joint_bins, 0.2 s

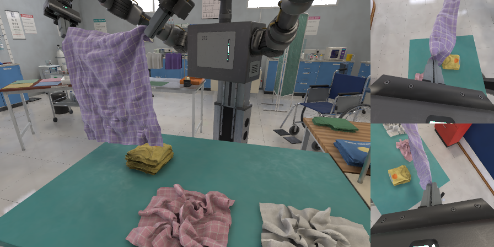R joints 120 25 -110 41 -70 52 24, 717 -261 1299, 30 60 -74, 92 0 38, 2. L joints 119 29 -97 72 -60 33 68, 668 138 1298, 29 -60 -74, -96 -20 -21, 1. Torso joints 784. Base. Camera 1061 580 1277, -71 -59 -37, -64 77 0

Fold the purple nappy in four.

136 128 112 127 135 150 139 0 132 131 128 122 126 141 121 0 129 128 128 128
